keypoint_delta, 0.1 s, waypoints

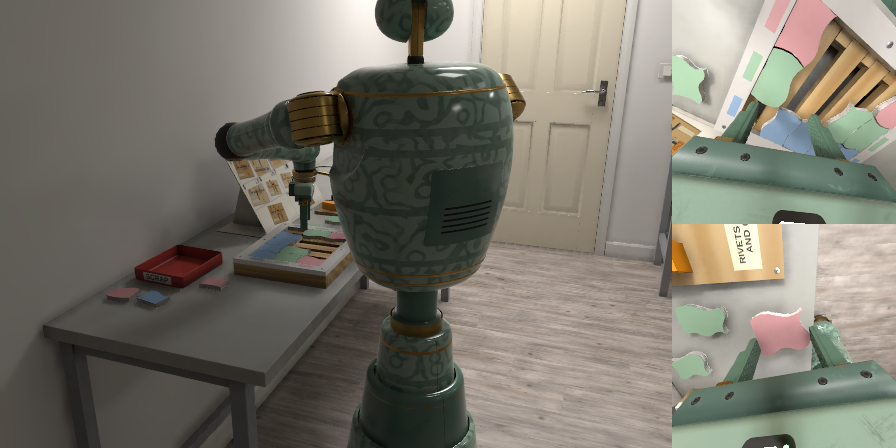R 121 635 1954, 0 100 2, 98 0 -21, 68. L -97 612 1774, -1 100 0, -5 0 -100, 69. Base. Camera 708, 0 33 94, 100 1 0

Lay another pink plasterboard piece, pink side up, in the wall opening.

R470473447511501458489499540 L430495458537500503466501491 B500500499
